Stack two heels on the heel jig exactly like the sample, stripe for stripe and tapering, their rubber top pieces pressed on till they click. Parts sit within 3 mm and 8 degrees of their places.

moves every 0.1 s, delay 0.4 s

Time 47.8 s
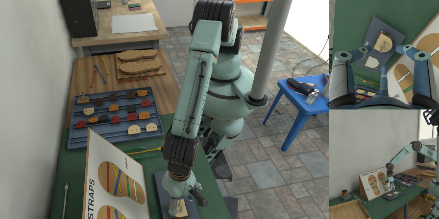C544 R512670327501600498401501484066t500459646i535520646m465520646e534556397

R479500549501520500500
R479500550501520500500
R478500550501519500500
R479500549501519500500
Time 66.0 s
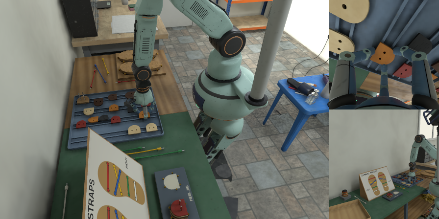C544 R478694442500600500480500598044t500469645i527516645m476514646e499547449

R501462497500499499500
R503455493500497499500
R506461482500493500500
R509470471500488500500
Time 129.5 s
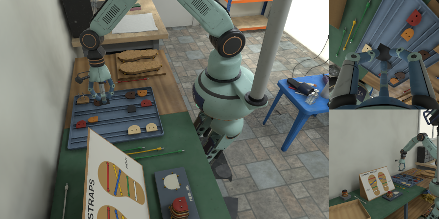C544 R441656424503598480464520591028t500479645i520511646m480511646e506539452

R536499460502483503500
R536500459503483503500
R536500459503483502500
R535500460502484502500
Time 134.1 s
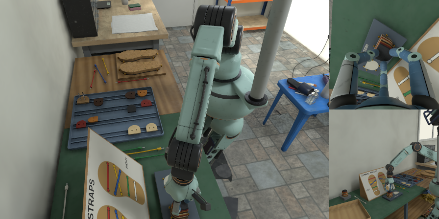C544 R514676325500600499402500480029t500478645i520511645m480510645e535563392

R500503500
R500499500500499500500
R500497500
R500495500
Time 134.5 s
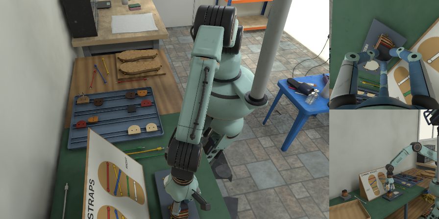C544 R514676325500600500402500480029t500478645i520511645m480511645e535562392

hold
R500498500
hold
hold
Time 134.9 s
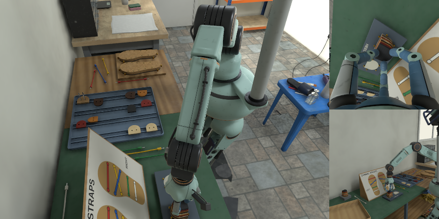C544 R514675325500600500402500480029t500478645i520511645m480511645e535562393

hold
R501501500
R501503500i478488488m522488488
R500503500t500511495i484491492m516492492
Rt500500499i497498498m503499498
Rt500492501i506504501m494504501
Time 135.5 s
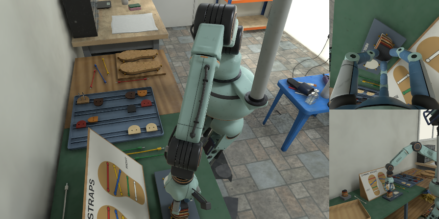C544 R514675325500600500402500480029t500478645i520511645m480511645e535561393

Rt500490501i507505501m492505501
Rt500492502i507505502
Rt500497501i503502501m496502501
Rm499501500
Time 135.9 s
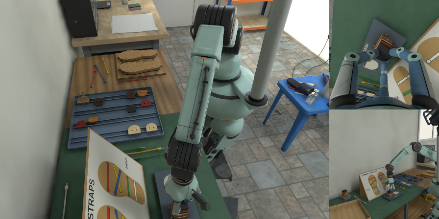C544 R514676325500600500402500480031t500476645i521511645m480511645e535562393

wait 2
R500494501
R500489504t500494500i505503500m495503500
R501489514t500490500i509505500m491505501
R500492526500499500500
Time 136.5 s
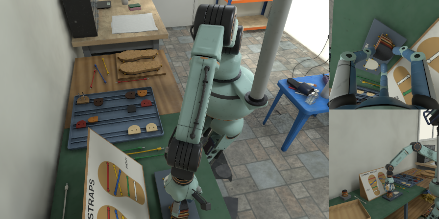C544 R514676325500600500402500480046t500469647i527516647m473515646e535562393

R497496539500497500500m495503500
R492499547501496500500
R485500550501497500500
R479500550500497500500
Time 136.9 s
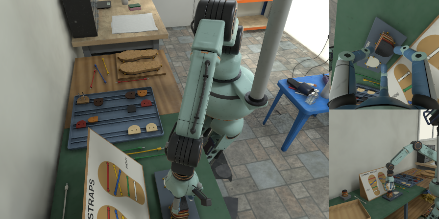C544 R514672329500600499402500479060t500461647i533519647m467519647e535555397

R475500548500496500500
R472501547501496500500
R469501545501497500500
R466500544501497500500
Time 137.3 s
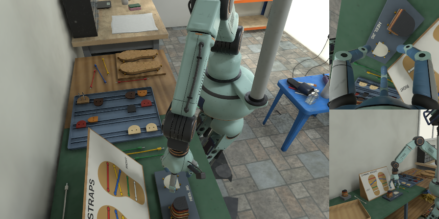C544 R509671349500600499403500475067t500459647i536521647m464521647e532545408

R466500542501496500500
R464500542501496500500
R464500540501497501500
R462500540501497501500
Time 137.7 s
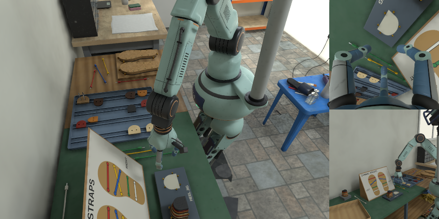C544 R497671369500600499405500469067t500459647i536521647m464521647e525541418

R462500538501497500500
R461500538500497500500
R460501539500496501500
R460501538501496501500
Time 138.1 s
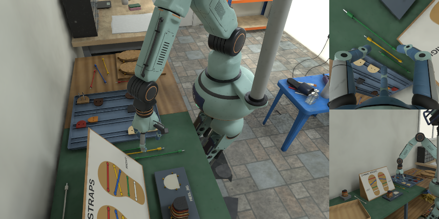C544 R479671389500600500407500463067t500459647i536521647m464521647e517540428

R460500538501497501500
R460500538501497500500
R460500538500497500500
R460500538500497501500
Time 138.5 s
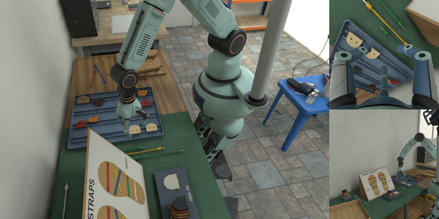C544 R464672404500600499409500459067t500459647i536521647m464521647e509542436

R461500538501496501500
R461500538501496501500
R461500537500497501500
R459500539500497500500
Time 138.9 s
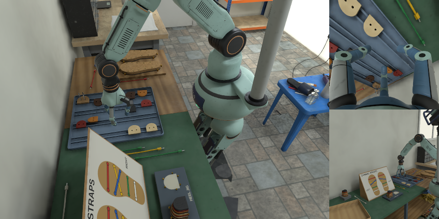C544 R446671420501600499411500455067t500459647i536521647m464521647e501546444

R459501539501497500500
R461501537501497501500
R461500537500496501500
R461500537500496501500
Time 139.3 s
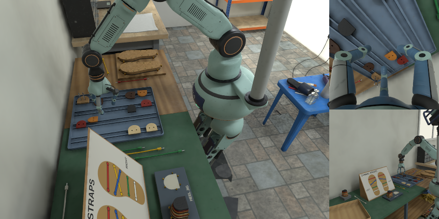C544 R427671439501600499414500449067t500459647i536521647m464521647e493553453

R461501538500497501500
R463503535501497501500
R469506529
R478509521500498501500
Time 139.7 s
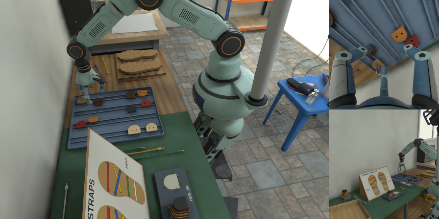C544 R412671453501600499416500445067t500459647i536521647m464521647e484564461

R488511512
R495512504
R499507500
R500502499
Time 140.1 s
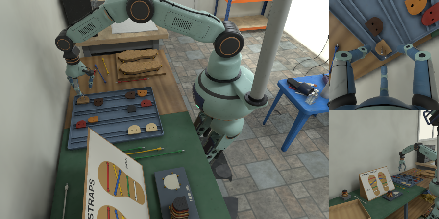C544 R398673467501600500418500442067t500459647i536521647m464521647e478579468

hold
hold
hold
R499505500
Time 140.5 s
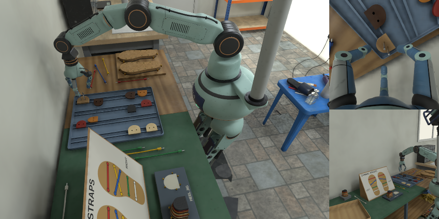C544 R396677469500600500419500441067t500459647i536521647m464521647e477582468

R499512500
R499520500
R499525500
R499525500
R500523500
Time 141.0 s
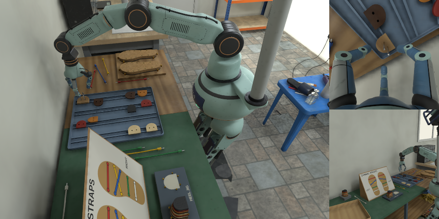C544 R395679469500600500419500441067t500459647i536521647m464521647e476584468

R500518500
R500511500
R500506500
hold
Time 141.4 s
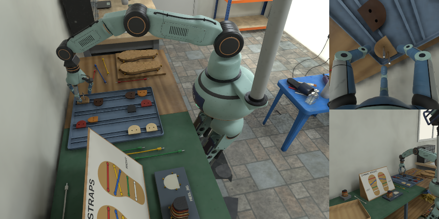C544 R395688469500600500419500441067t500459647i536521647m464521647e475591468

hold
Rt500505500i495497500m504497500
hold
Rt500505500i495497500m505498500
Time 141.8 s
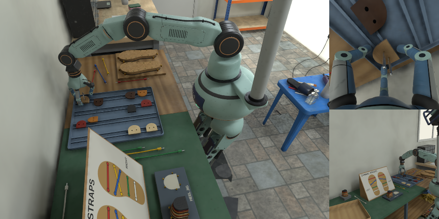C544 R395693469500600500419500441067t500459647i536521647m464521647e474594468

Rt500506500i495497500m505498500
Rt500506500i495497500m505498500
Rt500503500i498499500m504497500
Rt500505498i493496497m506496498
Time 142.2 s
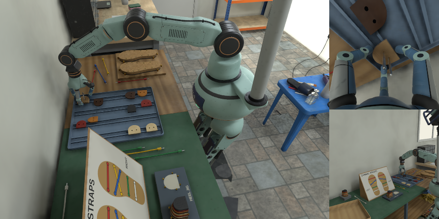C544 R395693469500600500419500441057t500463647i531518647m468518647e474593468

Rt500513495i483490493m515491494
Rt500520492i475485488m524486489
Rt500521492i474485488m525486488
Rt500520493m525486489
Rt500519493
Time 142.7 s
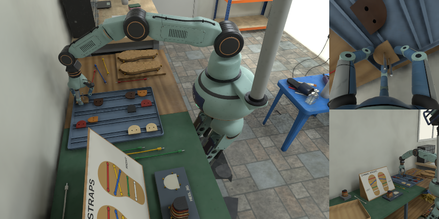C544 R395693469500600500419500441051t500467647i529517647m470517647e474593468

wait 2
R500494500
R500488500
R500480500
R501473500
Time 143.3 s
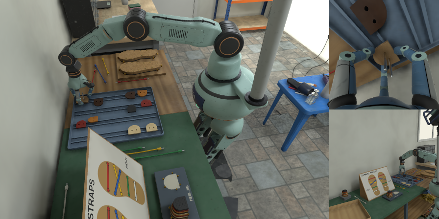C544 R395693469500600500419500441049t500468646i528517646m471516646e474593468

R502462499
R505456496500498499500
R513459488500495499500
R521468481500492500500
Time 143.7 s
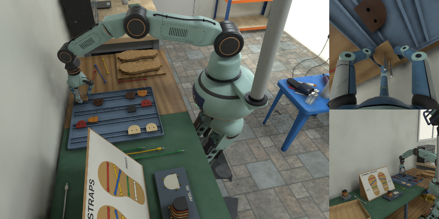C544 R395687469500600500419499441049t500468646i528517646m471516646e475588468

R530481473500489500500m525487489
R536491467500486499500
R540497464500485499500
R540499463500485499500
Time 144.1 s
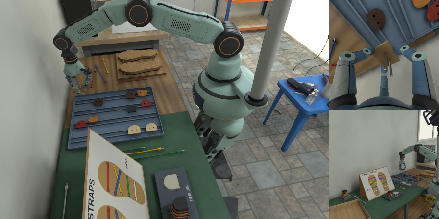C544 R399669466500600500422499437049t500468646i528517646m471516646e481571466

R540499463500485499500
R539499464500485500500
R539500465500485500500
R541500463500485499500
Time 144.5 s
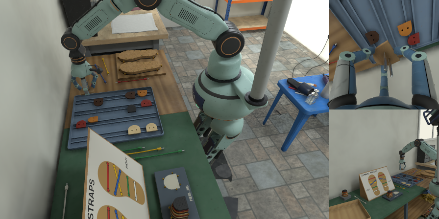C544 R415666451500600500437499423049t500468646i529517646m471517646e490556458

R540500464500485499500
R539500464500485499500
R539500464500485499500
R540500464500485499500
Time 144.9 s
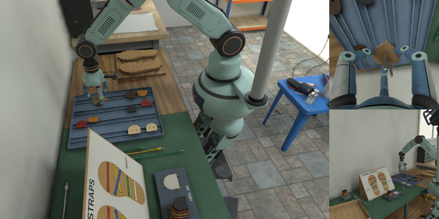C544 R432666436499600500456500410049t500468646i529517646m471517646e499546450

R540499463499484499500
R539500463499484500500
R539500464500485500500
R540500463500485499500
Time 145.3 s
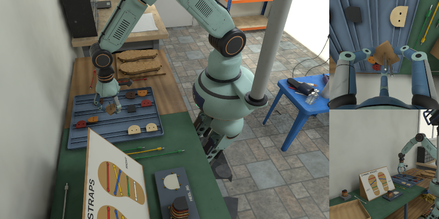C544 R449666420500600501477500403049t500468646i529517646m471517646e507540443

R538499462499485499500
R538500462499485499500m525488489
R538500461500485499500
R537500461500484499500
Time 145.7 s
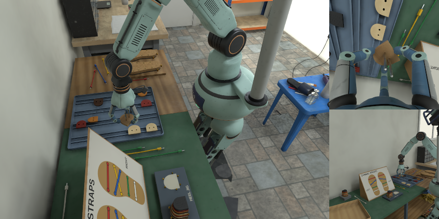C544 R467666404499600501501501400049t500468646i529517646m471517646e515537436

R536500460499484499500
R535500460499484499500
R534500458499484499500
R530500457499485500500
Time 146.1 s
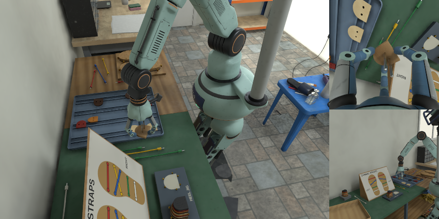C544 R483665387500600501524501403049t500468646i529517646m472517646e523536427

R526500459499486500500
R520500463499488499500
R513504471499491499500
R508510478499493499500
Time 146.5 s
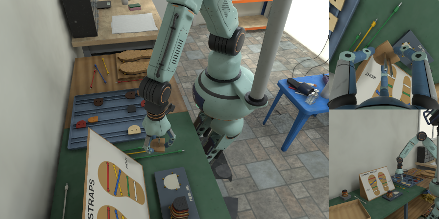C544 R498665369500600500546500411049t500468646i529516646m472517646e529538418

R504520487
R501526493500498500500
R500523497
R500516499
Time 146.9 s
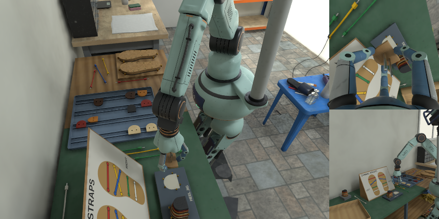C544 R506667355501600500560499420049t500468646i529516646m472517646e531543410

R500507500499500500500
hold
hold
R500500500
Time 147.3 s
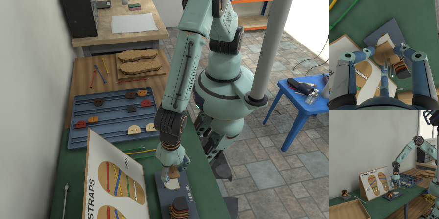C544 R507676352501600500562499422049t500468646i529516646m472517646e529549405

hold
hold
R501505500
R501511500500501500500
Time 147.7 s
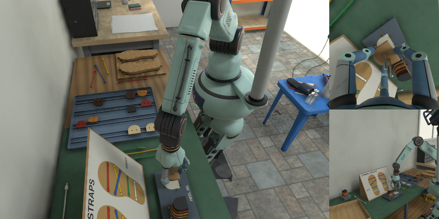C544 R507677352501600499562499422049t500468646i529516646m472517646e529549405

R501519499
R501524499
R501522499
R500516500
R500510500
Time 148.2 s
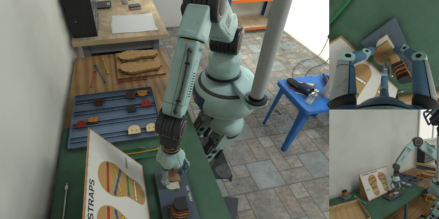C544 R507682352501600499562499421049t500468646i529516646m472517646e528552403

R500507500t500514495i480489492m519490492
R500505500t500505499i493496498m507497498
Rt500499500i501500500m499501500
Rt500497500i502501500m497501500
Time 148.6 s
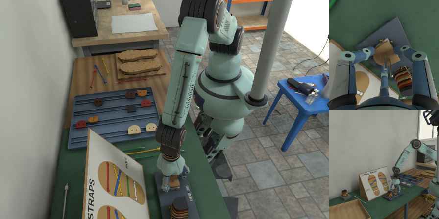C544 R507690351501600499562499421049t500468646i529516646m472517646e527557400

Rt500495500i504502500m496502500
Rt500492500i506503500m494503500
Rt500492500i505503500m496502500
Rt500493500i503502500
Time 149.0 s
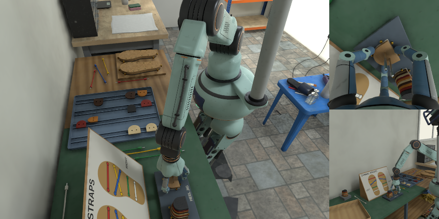C544 R507691351501600499562499421055t500466646i531518647m469518646e527558400

Rt500498500i501501500
Rt500501500
Rt500504500i495497499m505497499
Rt500509499i488493497m512493498
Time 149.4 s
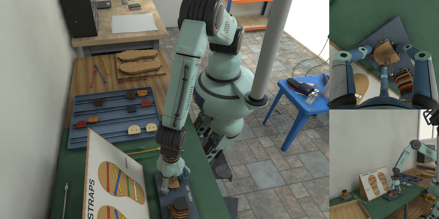C544 R507691351501600499562499421067t500458646i536520647m465521646e527558400

Rt500501500i501500500m499500500
R500499500i505503501
R500494500t500496501i506504501m493504501
R500486500m497502501
R500476500i501501500
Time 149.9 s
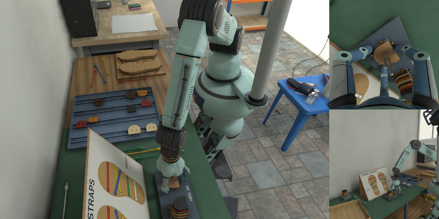C544 R507691351501600499562499421055t500463646i530517645m470517646e527558400

R500469500
R501468501501501500500
R500472502t500505500i496498500m504497500
R496481509500504500500
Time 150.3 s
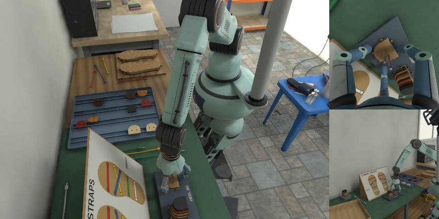C544 R507685351501600499562499421067t500459647i536521646m464521647e528554402

R492488519500510500500t500505500i496498500m505497500
R487492532501516500500t500505500i496498500m505497500
R483496541501520500500i496498500
R481500547500523500500i498499499m503499499
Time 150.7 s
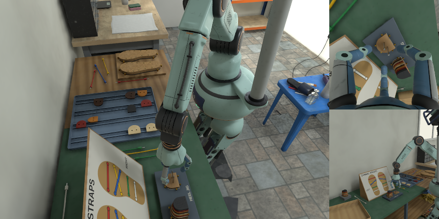C544 R506673354501600499558499418059t500463647i533519646m467519647e530546408

R480501550500525500500t500508498i490494498m510494497
R479501550501525500500t500501500i499499500m501500500
R479501551501525500500t500498500m498501501
R480501550501525500500
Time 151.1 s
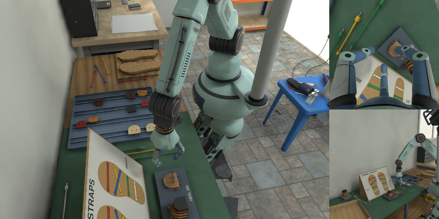C544 R500671370501600499534499406050t500467647i529517646m471516647e527540417

R480500551501526500500
R480501551501525500500
R479501550501525500500
R479501550501525500500
